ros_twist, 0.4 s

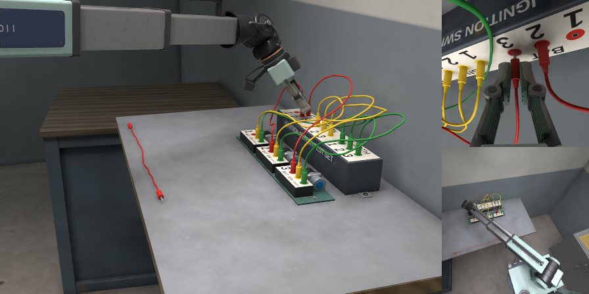R 889 356 115, 52 -23 -82, 43 90 1, 11. Base. Camera 343 -805 478, 25 90 -35, 96 -27 0

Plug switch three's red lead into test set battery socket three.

twist: {linear: {x: -0.001, y: -0.001, z: -0.050}, angular: {x: 0.00, y: 0.00, z: 0.00}}
gripper: {position: 0.000}
cmd_vel: {linear: {x: 0.000, y: 0.000}, angular: {z: 0.000}}
